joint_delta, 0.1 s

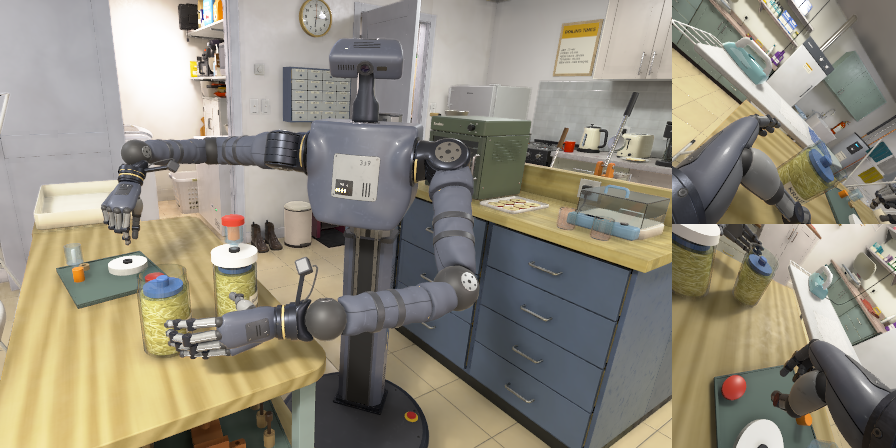R joints 107 113 -102 113 98 -60 -22, 370 -508 132, 1 -1 -100, 94 33 1, 13, tips 15 27 124, 15 67 125, 7 44 74, -10 40 66, -21 39 60. L joints 45 13 -55 74 114 -25 16, 591 -138 118, -26 -96 -9, -97 26 0, 96, tips 15 22 118, 21 -116 119, 4 -116 119, -13 -117 116, -28 -114 95. Torso joints 684. Base. Camera 1146 287 502, -91 -29 -31, -32 95 4

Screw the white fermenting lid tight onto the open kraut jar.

R489549484438543500383501t500500500i500499500m500500500r500500499l500500499 L500500500499500500500500t500500500i500500499m500500500r500499499l500500500
